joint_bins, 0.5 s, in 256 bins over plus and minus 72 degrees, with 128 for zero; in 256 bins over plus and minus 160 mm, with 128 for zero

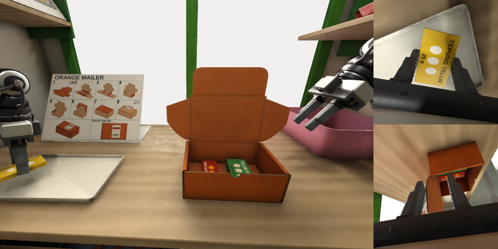R joints 114 41 -96 49 -46 103 -74, 531 -264 157, -3 59 -81, -100 -4 0, 38. L joints 130 68 -120 81 -80 109 -19, 405 474 55, -15 8 -99, 48 88 0, 53. Torso joints 198. Base. Head 6 21. Camera 132 10 291, 93 10 -36, 10 -99 0

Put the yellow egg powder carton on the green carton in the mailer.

128 128 128 128 128 128 128 89 126 108 139 146 138 125 109 101 128 128 128 128 128 128
